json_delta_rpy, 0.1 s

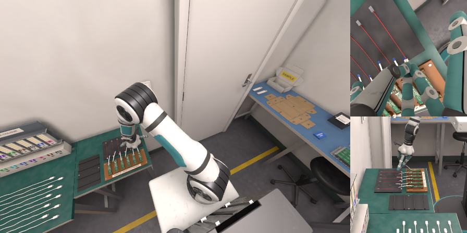R 522 261 866, 23 1 -97, -97 -1 -23, 0, tips 0 -6 148, 99 -32 140, 7 3 150, -5 3 150, -101 -32 139. Base. Camera 13 159 1731, 58 -26 -77, -40 -92 0

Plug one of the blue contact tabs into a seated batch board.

{"arm": {"position": {"x": -1.3, "y": -1.1, "z": 2.5}, "rotation": {"roll": -0.2, "pitch": 2.7, "yaw": -1.4}, "index": {"index_x": 0.8, "index_y": -0.1, "index_z": -1.1}}}
